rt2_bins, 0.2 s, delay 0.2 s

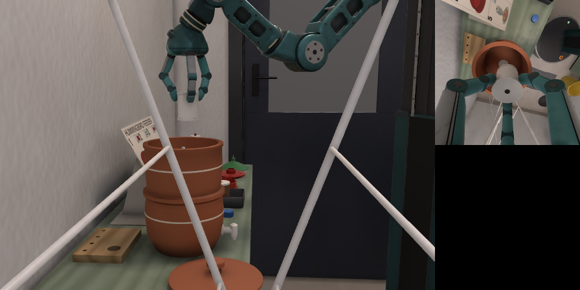R 602 -17 359, 0 0 -100, -82 57 0, 44, tips 0 -31 152, 26 15 152, -26 15 152. Base. Camera 857 1001 418, -30 -94 -17, -95 31 -1

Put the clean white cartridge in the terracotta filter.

0 130 129 113 128 128 128 204 128 128 128 128 128 128 128 128 128 128 128 128
